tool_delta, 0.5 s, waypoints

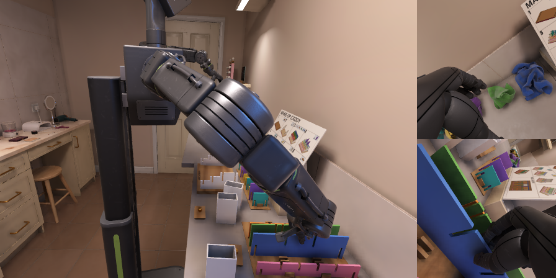R 276 424 458, 35 93 8, -3 -8 100, 2, tips 12 30 105, 20 45 105, 5 45 105, -9 34 55, -18 33 50. L 53 80 1221, 0 100 0, -97 0 -23, 81, tips 13 10 103, 18 -89 104, 3 -89 105, -11 -90 102, -24 -88 86. Base. Camera 497, 1 30 95, 100 -4 0

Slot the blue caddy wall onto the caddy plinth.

R484503460500500500498t504534481i496485492m498483490r500500497l502500497 L500500500500500500500
